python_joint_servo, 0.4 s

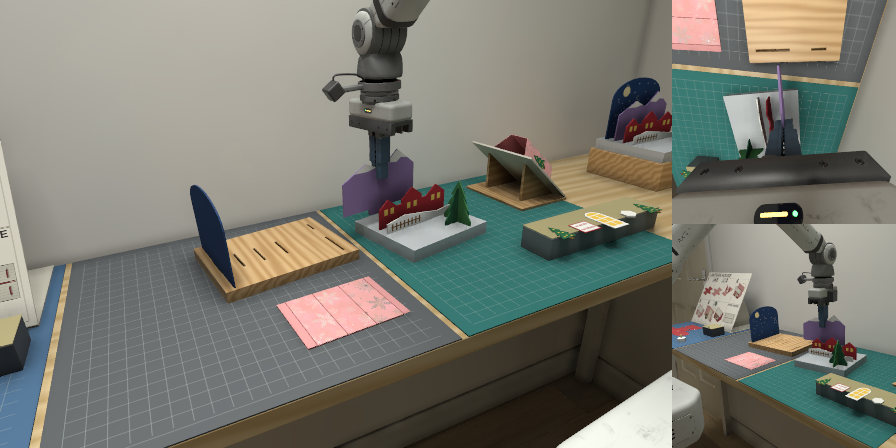R joints 3 42 84 1 55 -99, 676 -29 118, 0 1 -100, 99 10 0, 2. Torso joints 482. Camera 39 400 357, 81 -43 -40, -49 -87 -5
arm.servo_j([0.050, 0.726, 1.461, 0.011, 0.957, -1.729])
arm.gripper.move(0.002)
torso.move(0.482)

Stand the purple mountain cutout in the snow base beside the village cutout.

arm.servo_j([0.132, 0.742, 1.453, 0.001, 0.948, -1.802])
arm.gripper.move(0.000)
